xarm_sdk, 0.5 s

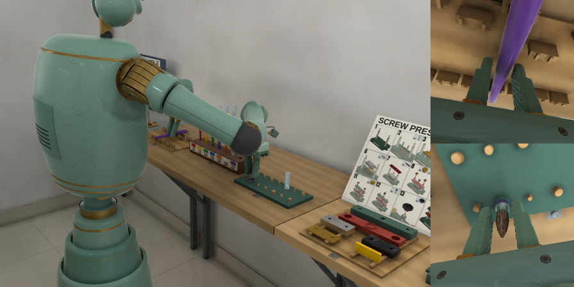R 450 -275 50, 0 0 -100, 1 -100 0, 25. L 487 303 33, -38 0 -93, 0 -100 0, 25. Base. Camera -523 -1304 647, 58 74 -33, 79 -62 1
right.set_servo_cartesian([449.9, -274.8, 50.3, -179.9, 0.1, 0.7])
right.set_gripper_position(191)
left.set_servo_cartesian([487.4, 303.4, 33.2, 179.9, 22.0, 0.2])
left.set_gripper_position(192)
base.move(0.0, 0.0, 0.0)

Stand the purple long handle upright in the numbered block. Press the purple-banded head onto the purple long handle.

right.set_servo_cartesian([449.5, -274.8, 47.0, -179.9, -0.1, 0.6])
right.set_gripper_position(0)
left.set_servo_cartesian([487.4, 303.0, 30.7, 179.8, 21.9, 0.1])
left.set_gripper_position(0)
